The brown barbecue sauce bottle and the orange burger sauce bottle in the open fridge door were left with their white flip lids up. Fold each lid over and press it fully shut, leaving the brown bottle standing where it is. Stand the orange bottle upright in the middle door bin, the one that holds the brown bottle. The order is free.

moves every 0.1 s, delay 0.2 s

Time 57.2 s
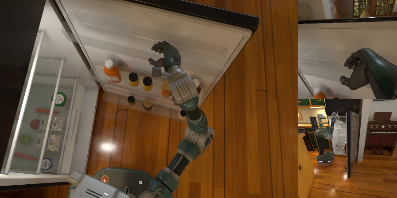C572 R504700359442570541534476591032t515524624i521570625m504570625r488571621l473573609e549746292

R502472490502501503500t500495500i500504500m500505500r500504500l500505500
R502476478502502503500t500495500i500505500m500505500r500504500l500505500e502491498
R502483466503503504500t500496500m500504500r500504500e505498496
R502490458503503504500t500495500i500505500m500505500r500505500l500504500e514502489
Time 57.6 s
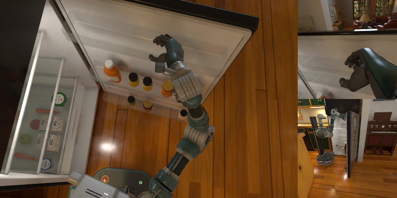C572 R505688357439567543536475590043t515518624i521575625m504576625r488576621l473578609e549739293

R502495457503503503500t500496500r500504500l500503500e522499481
R501496459502503503500t500494500i500506500m500505500r500506500l500503500e528495474
R500498469501502502500t500496500i500504500r500504500l500504500e523495477
R499498484501501501500t500492500i500508500m500508500r500508500l500505500e512496487
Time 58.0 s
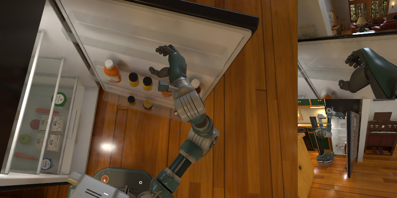C572 R506684341438562549542473587053t515513624i521581625m504581625r488581621l473583609e556738286

Rt500488500i500512500m500512500r500512500l500508499
Rt500484500i500516500m500516500r500515500l500511497
Rt500485500i500516499m500517500r500514500l499514494
Rt500488499r500508500l499511494
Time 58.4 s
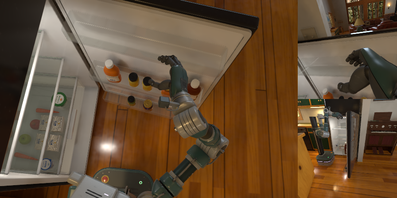C572 R506684335438560551544473586075t515502624i521592626m504592626r487593622l473591608e559737283

Rr500506500
Rr500504500
hold
hold
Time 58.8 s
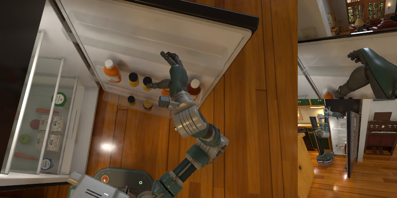C572 R506684335438560551543473586096t515488623i521605624m504606626r487605622l473601604e559737283

hold
hold
R499499498
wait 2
R499499499
hold
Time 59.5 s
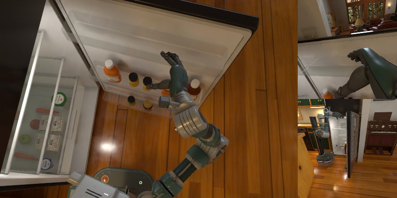C572 R507684335438560551543473586096t515488623i521605624m504606626r487607622l473601604e559737283

hold
hold
hold
hold
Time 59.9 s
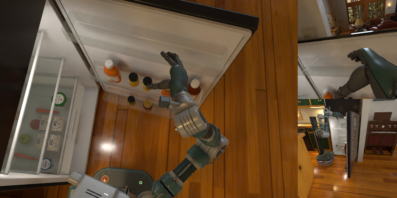C572 R507683335438560551543473586096t515488623i521605624m504606626r487607622l473601604e559737283

hold
hold
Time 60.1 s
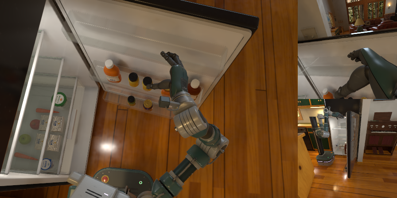C572 R507683335438560551543473586096t515488623i521605624m504606626r487607622l473601604e559737283

hold
hold
hold
hold
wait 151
done
